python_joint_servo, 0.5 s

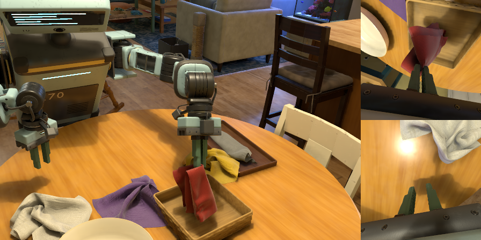R joints 121 41 -78 114 91 -99 43, 473 -166 95, 1 0 -100, 50 -87 0, 24. L joints 129 16 -77 40 83 -73 -157, 791 180 180, 46 -22 -86, 6 97 -21, 6. Torso joints 294. Base. Camera 1423 -283 717, -75 47 -47, 51 86 5
right.servo_j([2.113, 0.712, -1.365, 1.985, 1.595, -1.736, 0.751])
right.gripper.move(0.024)
left.servo_j([2.256, 0.281, -1.339, 0.693, 1.446, -1.266, -2.743])
left.gripper.move(0.006)
torso.move(0.294)
base.move(0.000, 0.000, 0.000)

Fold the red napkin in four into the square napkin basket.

right.servo_j([2.115, 0.713, -1.364, 1.986, 1.597, -1.738, 0.751])
left.servo_j([2.246, 0.304, -1.423, 0.714, 1.341, -1.290, -2.684])
left.gripper.move(0.005)
